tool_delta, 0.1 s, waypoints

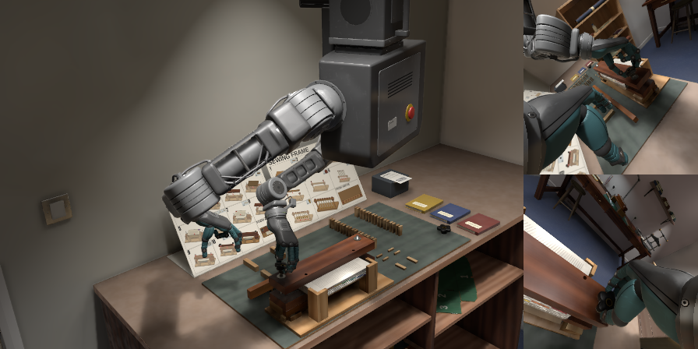R 9 886 1409, -20 97 -17, 47 -5 -88, 34, tips 15 22 124, 24 71 125, 6 71 125, -10 43 56. L -177 859 1470, 0 100 0, -95 0 -30, 87, tips 15 4 124, 23 -97 126, 6 -98 125, -10 -40 66. Base. Camera 1059, -2 39 92, 100 6 0

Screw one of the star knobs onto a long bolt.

R495502503501502500486t502519495i498488497m500489496r500499501 L500501499500500500499t500501500i499499500m500499500r500500500 B500500500
